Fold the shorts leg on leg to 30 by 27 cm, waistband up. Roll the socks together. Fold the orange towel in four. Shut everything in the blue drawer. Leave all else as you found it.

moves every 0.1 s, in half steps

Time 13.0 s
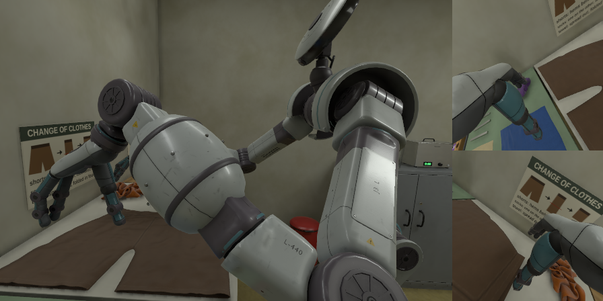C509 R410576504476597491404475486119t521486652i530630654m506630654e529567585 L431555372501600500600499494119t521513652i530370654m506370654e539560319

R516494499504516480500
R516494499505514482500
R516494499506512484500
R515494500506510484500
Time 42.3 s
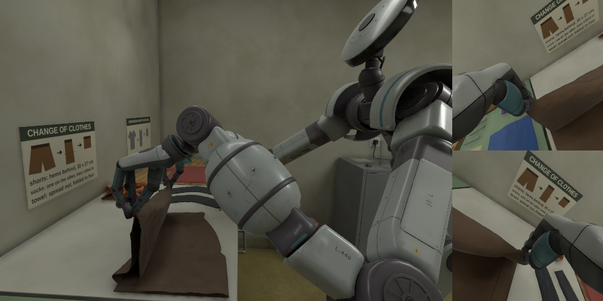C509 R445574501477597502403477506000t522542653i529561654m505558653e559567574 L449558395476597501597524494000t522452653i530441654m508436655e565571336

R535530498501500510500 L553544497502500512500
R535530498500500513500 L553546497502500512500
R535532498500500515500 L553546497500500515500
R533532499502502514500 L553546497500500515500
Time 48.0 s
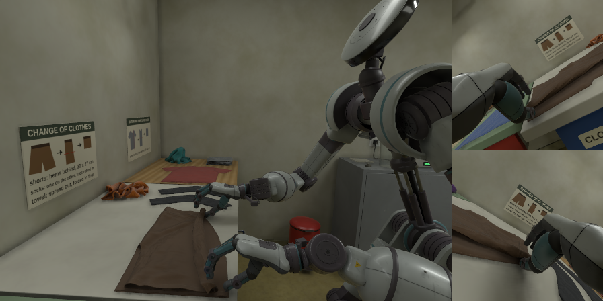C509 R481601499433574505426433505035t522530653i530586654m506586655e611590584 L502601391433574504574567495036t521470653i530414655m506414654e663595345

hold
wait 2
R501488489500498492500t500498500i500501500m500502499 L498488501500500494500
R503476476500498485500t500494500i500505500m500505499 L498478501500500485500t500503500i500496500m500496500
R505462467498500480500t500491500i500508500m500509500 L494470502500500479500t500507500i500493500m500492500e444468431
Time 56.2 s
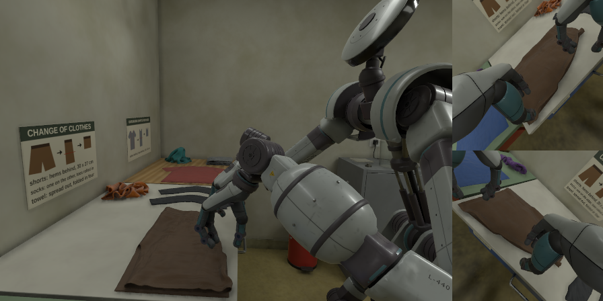C509 R508585459511599503403511477040t522529653i530588655m506591654e562581558 L502583404511599497592489463044t522473653i530411654m506409654e594573320

R484496551497474503500i500503500 L430484544504526505500
R482494553497474503500 L426484553504528505500
R483496555495472506500 L425486562504528505500
R484496557495472506500t500499500 L422488569504530507500
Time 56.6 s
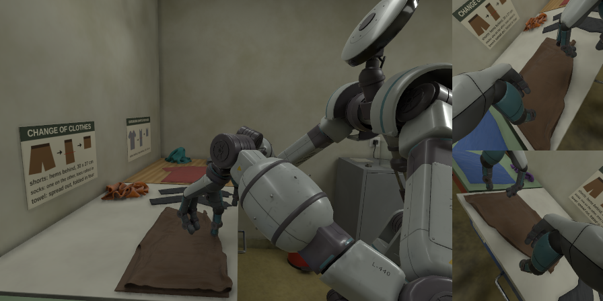C509 R505584468508600503408508461044t521526653i530590654m506591655e567577571 L489580413508600497585492448045t521474653i530409654m506409654e579574329

R484496557495470506500 L422490575504530507500
R483496555495470506500 L423490579504530507500
R482498553495470506500 L426492582504530505500
R481500549495470506500e527468557 L430496581504532507500
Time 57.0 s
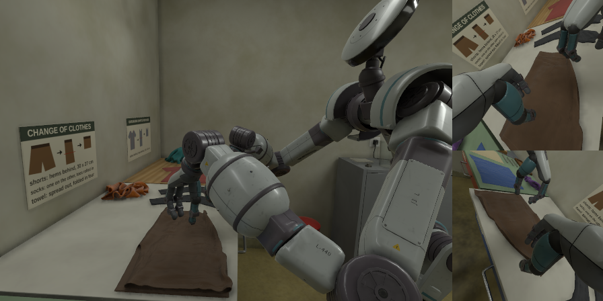C509 R501583481503600502420503440045t521525653i530590654m506591655e574571585 L472578431504600498570496429045t521474653i530409654m506409654e562574342

R480498544495470506500 L438498579504532507500
R478498538497470505500 L446500577504530505500
R476500532497470503500 L451500575503530503500
R475504528498470501500 L454506576501530502500
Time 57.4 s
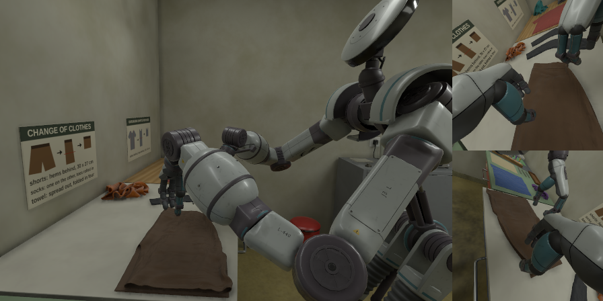C509 R496583488500600500435500424045t521525653i530590654m506591655e578565593 L461578447501600500552500415045t521474653i530409654m506409654e549572356

R473506527500470500500 L456510578501528502500
R472506525500470500500 L459512581501528502500
R474510524500472500500 L461516580501528502500
R473514523498472501500 L463516580500526500500
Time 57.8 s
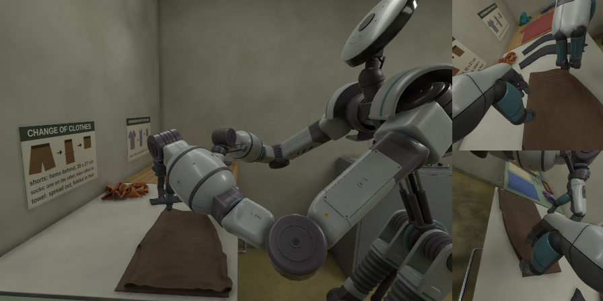C509 R491585493500600501452500412045t521525653i530590654m506591655e576562594 L452581463501600500534500406045t521474653i530409654m506409654e539568370

R475514520500472500500 L467520579500526500500
R475516520499474498500 L472522579501526502500
R474516516500474500500 L475524576501524502500
R475518514500476500500 L477524576501522502500
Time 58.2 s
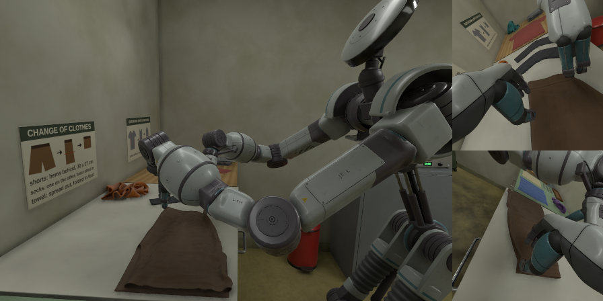C509 R485588497500600500469500405045t521525653i530590654m506591655e573561593 L447586479501600500517500402045t521474653i530409654m506409654e531564385

R476518511500476500500 L480524573501522502500
R478518511500478500500 L483526570500522500500
R478518509500480500500 L485524567500520500500
R479516506500480500500 L488524564501518502500
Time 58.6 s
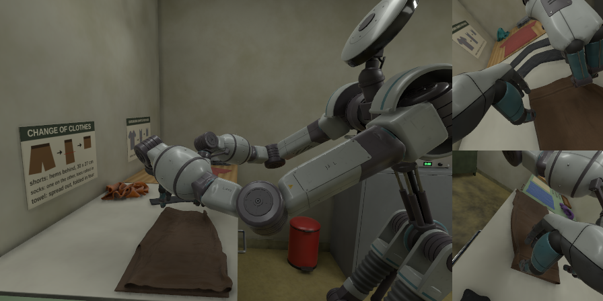C509 R481592499500600500484500401045t521525653i530590654m506591655e569561590 L443591493501600500503500400045t521474653i530409654m506409654e526559400

R478514504500482500500 L491522559501516502500
R480512504500484500500 L493522552501516502500
R490508501 L495512533
hold
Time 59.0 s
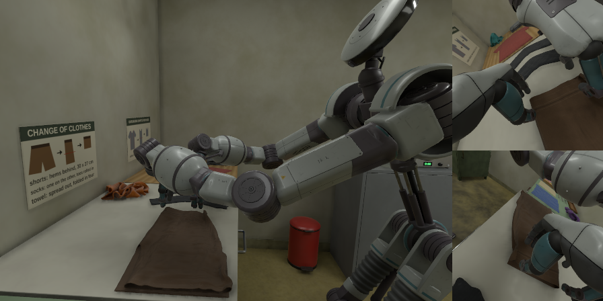C509 R478594500500600500493500400045t521525653i530590654m506591655e566561587 L441595502500600500494500400045t521474653i530409654m506409654e524556411

R500500500501500502500 L500500500500500500500
hold
hold
hold
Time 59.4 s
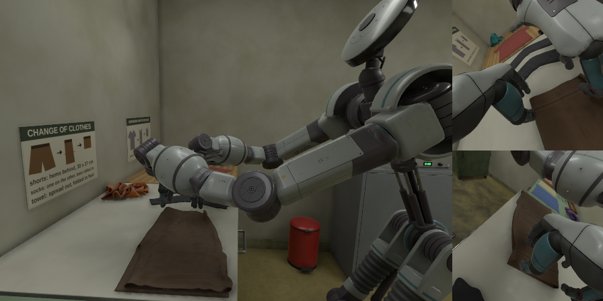C509 R478594499499600500493500400045t521525653i530590654m506591655e566561587 L442594502500600500494500400045t521474653i530409654m506409654e524556411

hold
R500502500 L500502500
R500512500498500499500 L502512501498500501500
R501524502494500500500 L505524503496500501500
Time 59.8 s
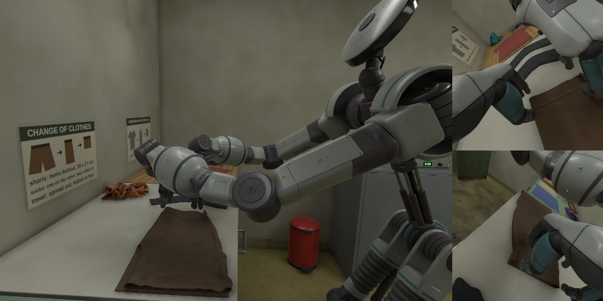C509 R478596499500600499493499400045t521525653i530590654m506591655e566561587 L442596502500600499494499400045t521474653i530409654m506409654e524556411

R499536502492500500500 L507534502494500500500
R499540504490500501500 L505538503492500500500
R499540504488500502500 L505540503492500500500
R499540504487500500500 L507540502492500502500
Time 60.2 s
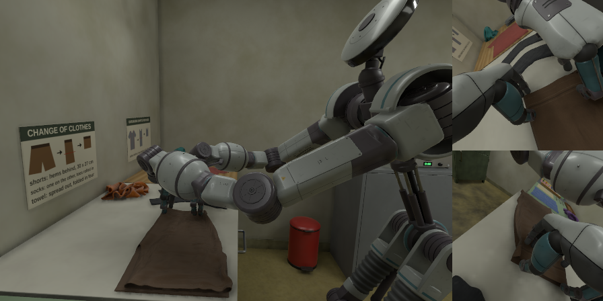C509 R478604500499600491493491401045t521525653i530590654m506591655e570566586 L443604502500600494494494400045t521474653i530409654m506409654e525557413

R499536502490500501500 L507536502494500502500
R498532501492500500500 L505530503494500502500
R501524502 L502522499
R501520502 L499520498
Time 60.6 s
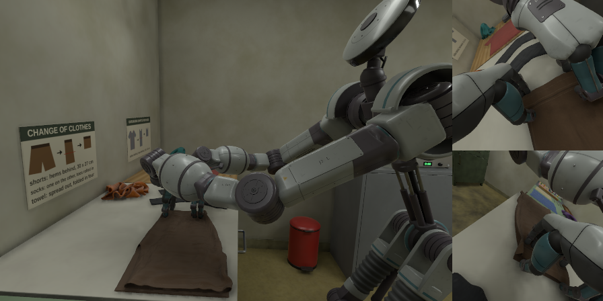C509 R478606500499599488493488401044t521527652i530590654m506591655e572568586 L444606503499600492494492400045t521475653i529411654m506409654e526558414

R500516500 L498516499
R498512499t501498501 L498514499i501498501
R498510501t501497501 Li501498502
R498508501 L499510498t500499501i501497502
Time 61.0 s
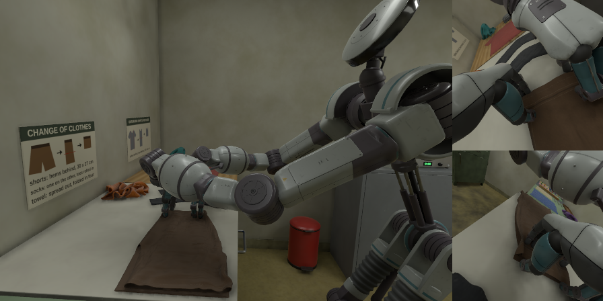C509 R478606500499599488493488401044t521527653i530590654m506591655e572568586 L444606503499600492494492400045t521475653i529411654m506409654e526559414

Rt501497501
L499510498i501496501
R500506500 L499508498
Rt501496501
hold
Lt500500499i501496500
R501508502t501496501
Lt500501499
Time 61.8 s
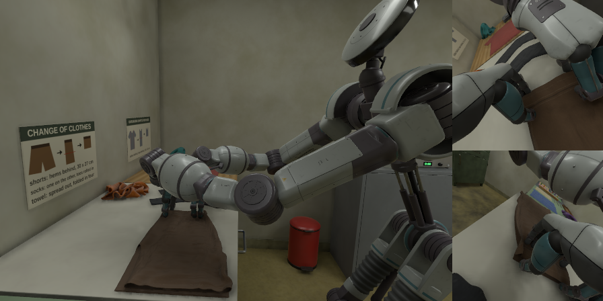C509 R478606500499599487494487401044t521526653i530590654m506591655e572568586 L444606502499600492494492401045t521474653i530409654m506409654e526559414

hold
R500510500502498499500t500502500i500497500m500496500 L500510500502500499500t500497500i500503500m500503500
R500510500506498500500t500505500i500496500m500495500 L499510498508500498500t500496500i500504500m500504500
R499510498508500500500i500496500m500495500 L499510498508500498500i500504500m500504500
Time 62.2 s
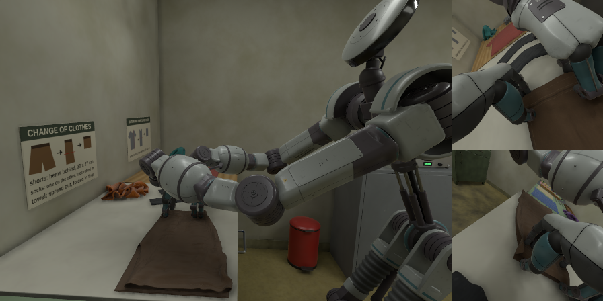C509 R478606500499600490494490401038t521528653i530588654m506587655e571568586 L444606503500600495494495400041t521473653i530412654m506412654e526559413

Rt500505500i500496500m500495500 Lt500496500i500504500m500504500
Rt500505500i500496500m500495500 Li500504500m500504500
Rt500506500i500496500m500495500 L498510501t500496500i500504500m500504500
Rt500506500i500496500m500494500 Lt500495500i500504500m500504500
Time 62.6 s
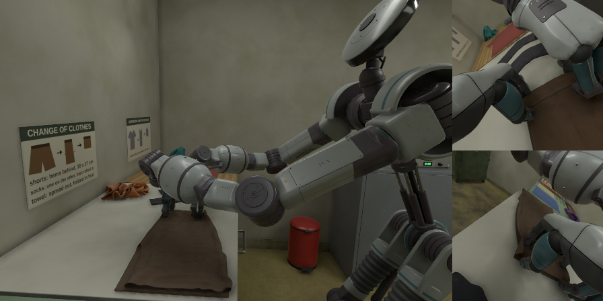C509 R478606500499600492494492401031t521531654i530584654m506583655e571567586 L444607502500600495494495400036t521472653i530416654m506416654e527560413

R500508500t500506499i500496500m500494499 Li500504500m500504500
Rt500507499i500495500m500494499 Lt500499500i500504500m500505500
Ri500495500m500494499 Li500505500m500505500
R498508501i500495500 Lt500501500i500505500m500505500
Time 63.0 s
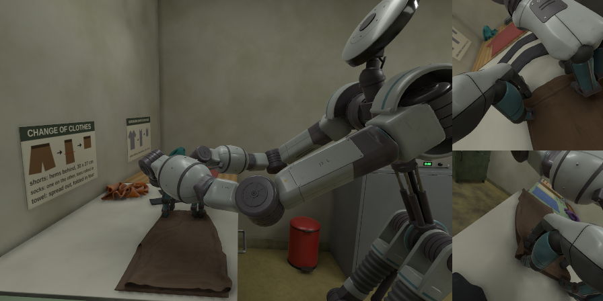C509 R478607500499600492494492401020t521537653i530578655m506577655e571567586 L444607502500600495494495400029t521471653i530422655m506422654e526560413

Rt500504500i500495500m500495500 Li500505500m500505500
R500510500t500505500i500495500m500494500 Li500505500m500505500
Rt500505500i500494500m500499500 L499510498i500505500m500505500
R499510502t500507500i500494500m500500499 Li500506500m500505500
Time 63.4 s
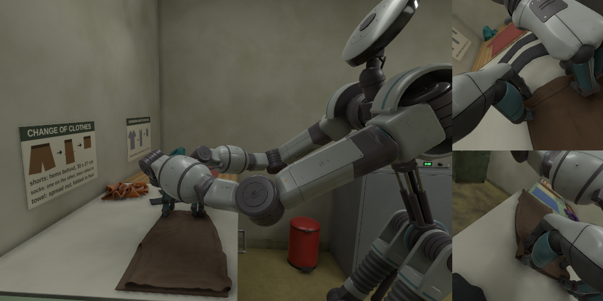C509 R478606500499600491494491401016t521538654i530574655m506576655e571568586 L444607503500600495494495400025t521472653i530427655m506428655e526560413

R499510502t501508500i500493500 Li500506500m500505500
Rt500508499i500492499 L498512499i500506500m500506500
Rt500510499i500496499 Li500507500m500506500
R500508500t502517495i500487495m500494498 Li500508499m500506499
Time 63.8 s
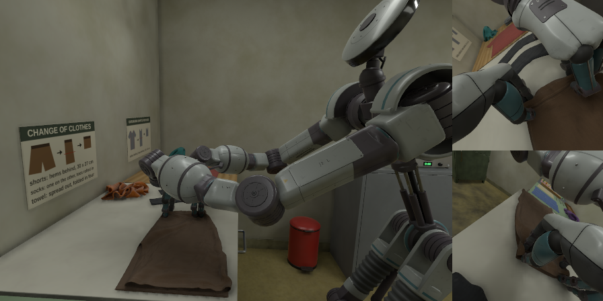C509 R478606500499600491494491401012t521541655i530571656m506577655e571567586 L444606503500600495494495400021t521473654i530431656m506433655e527560413

Rt504530489i499479491m501490496 Li500509498m500507499
R498510501t506538482i499472487m501486494 L499510496t501488498i499508497m500503498
Rt505534484 Lt502474494i499515493m501506496
R499508502m500491496 Lt504462489i498522490m501510494
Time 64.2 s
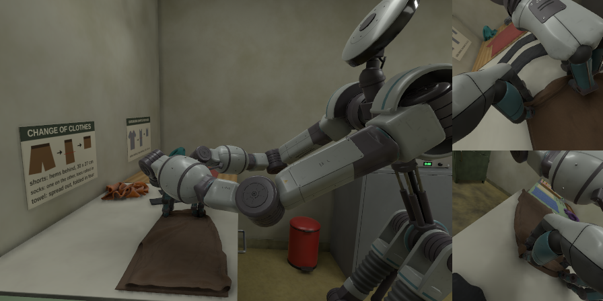C509 R478606500499600491494491401001t520549653i529569655m506571653e571568585 L444607502500600495494495400010t521469653i530440654m506438654e527560413

Ri499474489 Lt504462487i498521489m501511494
Li498520491
Lt504465487i498520490m501510496
Rt506533484i497474488m501491496 Lt504465487i498521490
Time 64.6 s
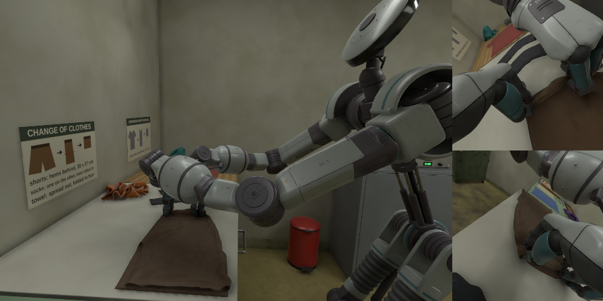C509 R478606500499600491494491401000t520549653i532567655m506570653e571568585 L444606502500600495494495400003t521464653i530442653m508441653e527560413

Lt504463486m500511495
hold
Lt504461486
hold
R502502499503498497500 L494504495502500499500
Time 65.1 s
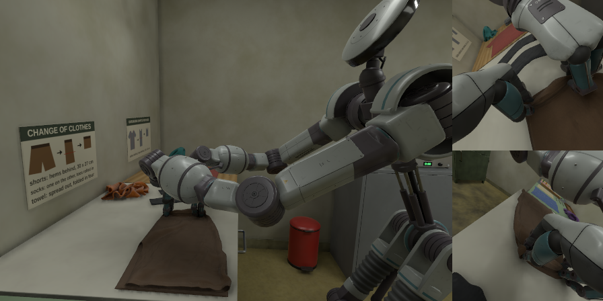C509 R478606500499600491494491401000t520549652i530568655m506570653e571568585 L444606503500600495494495400002t521465653i529443653m507442653e527560413

R501492498506500498500 L494494493504500499500
R500482494506500498500 L493484492504500501500
R502474491506500498500 L495474489506502500500t504461485
R504468486506500498500 L495468485
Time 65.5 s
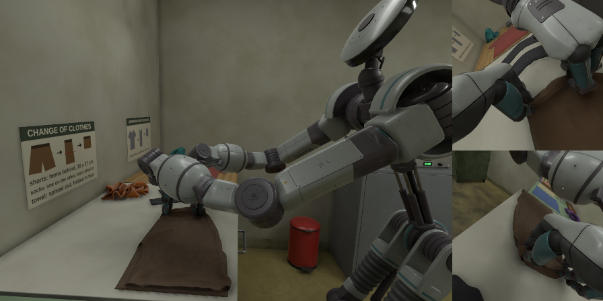C509 R477603499500600494494494400000t520549652i530567655m507570652e569566585 L444604501500600498494498400002t521464653i529443653m507442653e527560411

R504466484506500498500 L497464482506500500500
R503466480506500498500t506534484 L496466480
R502468479506498498500 L497468476504500499500
R501468477506498498500 L495468476504500499500
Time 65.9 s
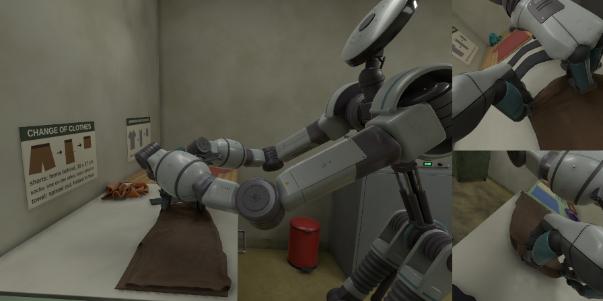C509 R477597496501600498494498400000t520549652i530567655m507570652e565563584 L444597498500600501493501400002t521464653i529442653m507442653e526559407

R501470477504500501500 L494470475504500501500
R504474478504500501500 L497476476504500501500
R504478480504500499500 L498480478504500499500
R504486484 L497486484
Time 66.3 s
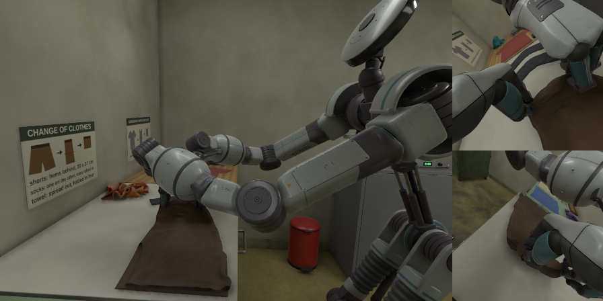C509 R477591492500600500494500400000t520549652i530567655m506570653e561562582 L443592493500600504494504400002t521464653i529442653m507442653e526559403

hold
hold
hold
hold
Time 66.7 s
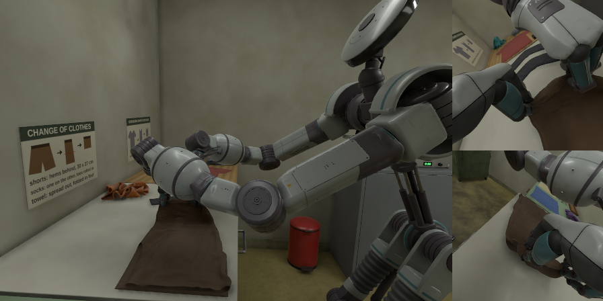C509 R477590491501600501494501400000t520549652i530567655m506570653e561561581 L443591493501600504494504400002t521464653i529442653m507442653e526559403

R503486495 L496486495
R503472489502500499500 L497472490502500501500
R502460485 L498458486
R503458482504500501500 L499456484
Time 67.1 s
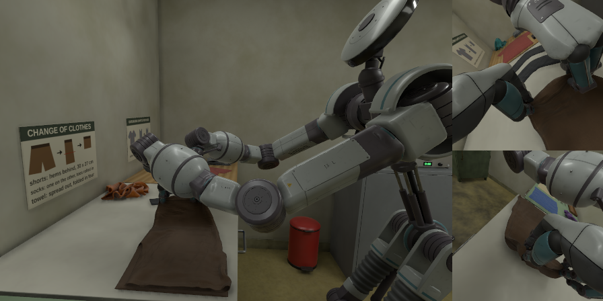C509 R477587490501600501494501400000t520549652i530567655m507570653e559560581 L443587492500600505494505400002t521464653i529442653m507442653e526558401

R503454482 L498452480502502499500
R502450479504500501500 L498450478504500501500
R501448477 L499448475504500501500
R502448470504500499500 L498446473504500501500
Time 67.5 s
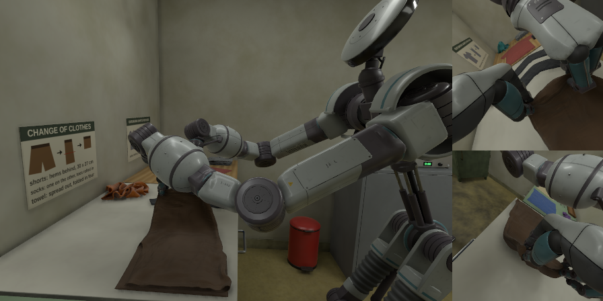C509 R477577486500600503494504400000t520549652i530567655m507570652e554556578 L444577488500600507494507400001t521464653i529443653m507442653e525556398

R501446468504500501500 L497446470504500499500
R501448468504500501500 L499448467504500499500
R500448466504500501500 L498448465504500499500
R501450462504500499500 L497448463504500501500
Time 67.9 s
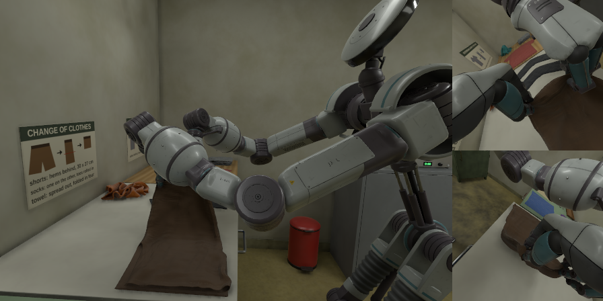C509 R477566479500600506494506400000t520549652i530567655m507570652e548552574 L443566482500600510494510401001t521464653i529443653m507442653e524554394

R501452460506500498500 L499452461504500501500
R503454460 L498454457504500499500e497482470
R502458458504500501500m500492497 L498456459506502498500e496480472
R500460458504500501500 L498458459
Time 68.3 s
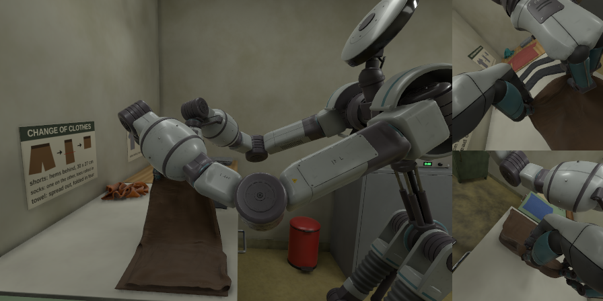C509 R476557472500600509494509401000t520549652i530567655m506570653e541547568 L443557474500599513494513401001t521464653i529442653m507442653e523551388

R501466460 L498466459504500499500
R501468462504500499500i498474488 L497468461504500499500
R502472466504500499500m500492496 L497472463
R502476470504500501500 L497476468502500501500
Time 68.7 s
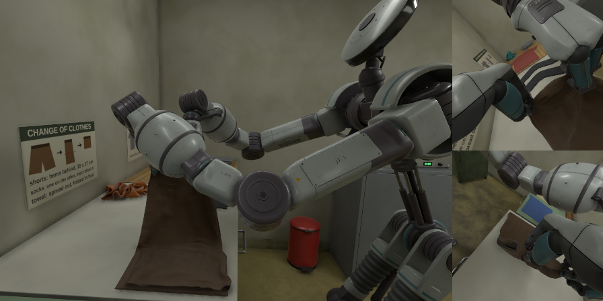C509 R476552465501599511494511401000t520549652i531567655m506569653e536543562 L443552467501599515493515401001t521464653i529442653m507442653e523549384

R501484481 L498484480
hold
R502498499
hold
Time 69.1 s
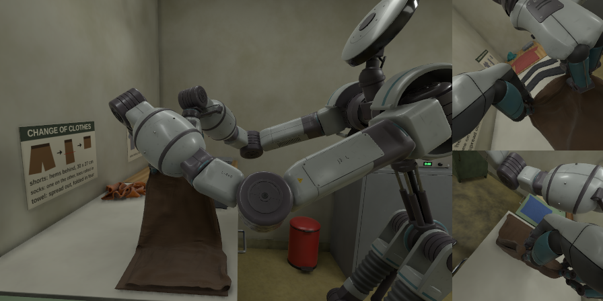C509 R476549462501599512494512401000t520549652i531567655m506569653e534542559 L443549464500599516493516401001t521464653i529442653m507442653e523549382

hold
hold
hold
hold
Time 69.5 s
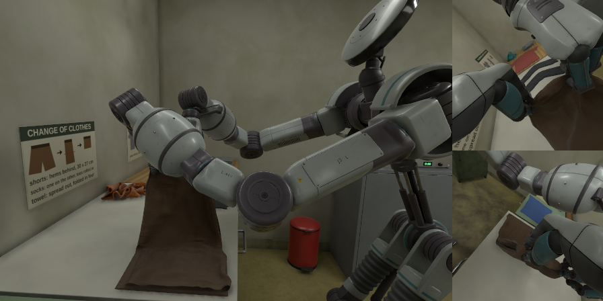C509 R476549462501599512494512401000t520549652i531567655m506569653e534542559 L443549464500599516493516401001t521464653i529442653m507442653e523549382

hold
hold
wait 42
R503500510 L498498507
R503500518 L499498517
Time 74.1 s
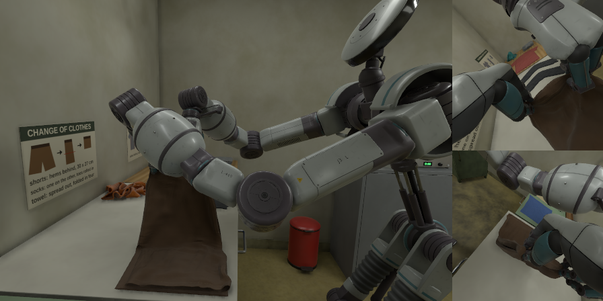C509 R476549462501599512494512401000t520549652i531567655m506569653e535542560 L443549464500599516493516401001t521464653i529442653m507442653e523549382

R502500527 L500498527
R503500530e510496526 L501498531500500500500
R502502535 L501500533
R502502535 L501502533
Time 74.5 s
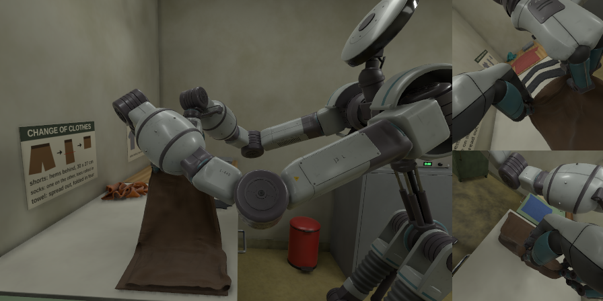C509 R476550468500599512494512401000t520549652i531567655m506569653e536542564 L443550470501599516494516401001t521464653i529442653m507442653e522549386

R500500535 L500500534500500500500
R502500535 L500500535
R502502535 L502500535
R501502533499500498500 L503500530
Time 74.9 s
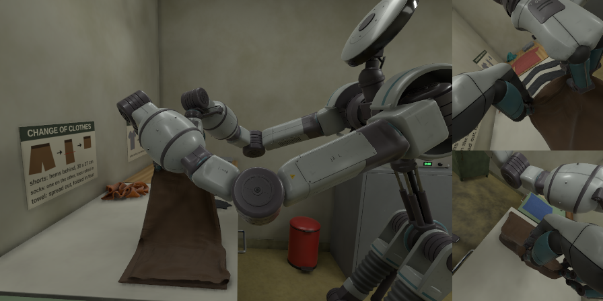C509 R476550475500599512494512401000t520549652i531567655m506569653e539542569 L443550477501599515494515401001t521464653i529442653m507442653e521548390

R502500527 L502500527502500499500
R502500520 L501502523
R500500513 L500502513
R500500506
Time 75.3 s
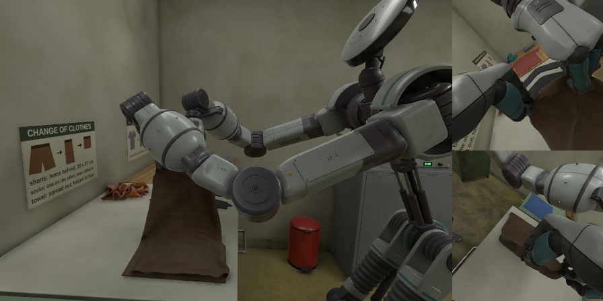C509 R477551479501599512494512401000t520549652i531567655m506569653e541542572 L444550481501599516494516402001t521464653i529442653m507442653e521548393

hold
hold
hold
hold
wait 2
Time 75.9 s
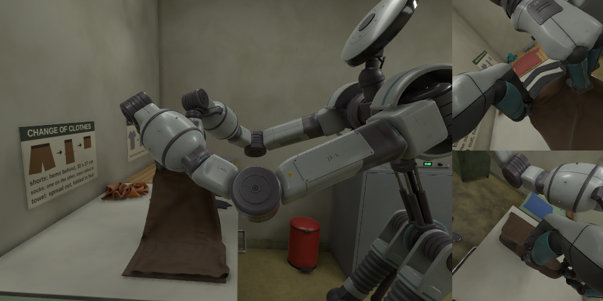C509 R477550479501599512494512401000t520549652i531567655m506569653e541542572 L444550481501599516494516402001t521464653i529442653m507442653e521548393

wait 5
R499496484 L500496485
R499492467502500501500 L499494469
R499492454 L499492454502500499500
R498494451504500501500 L500494450
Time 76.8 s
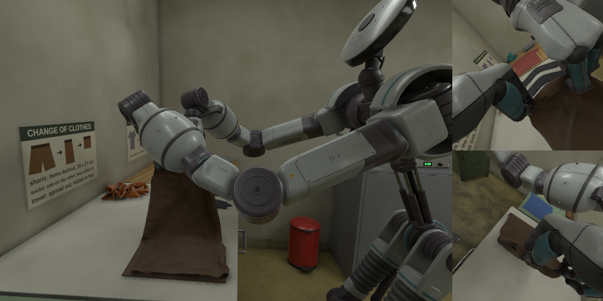C509 R476549474501599513494513401000t520549652i531567655m506569653e538541568 L444549476501599516494516402001t521464653i529442653m507442653e522548390

R497496449 L499496448502500499500
R497494449504500501500 L497496447502500501500
R498498444 L498498444
R499498440504500501500 L499500440504500499500
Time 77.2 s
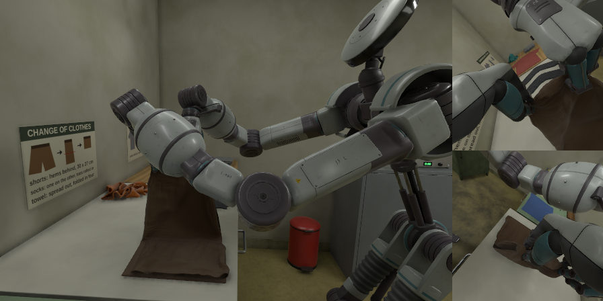C509 R476549464501599516494516401000t520549652i531567655m506569652e534540560 L443549466501598518494518402001t521464653i529442653m507442653e523550383

R498504436504500501500 L498504436504500499500
R496508432504500501500 L495510433506500498500
R496516432504500499500 L495516433506500500500
R496520432504500499500 L496520432
